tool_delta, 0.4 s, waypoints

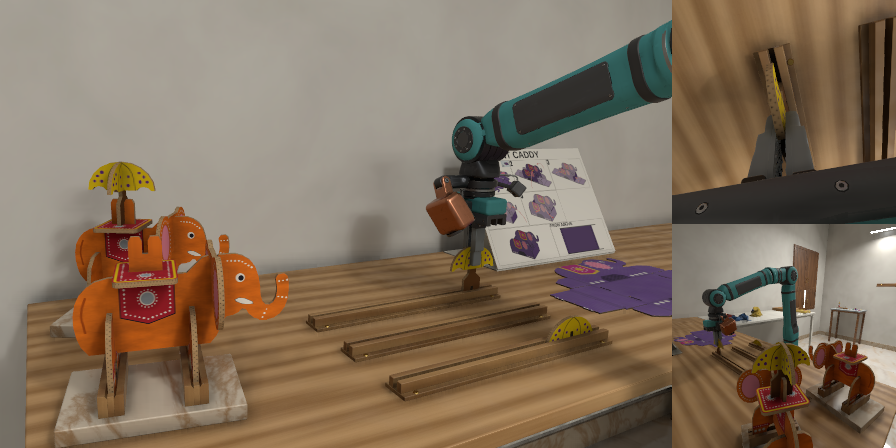R 266 266 1013, 0 100 0, 47 0 -88, 5. Camera 348, 0 20 98, 100 -2 0

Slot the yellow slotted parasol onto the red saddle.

R484504440500500504495
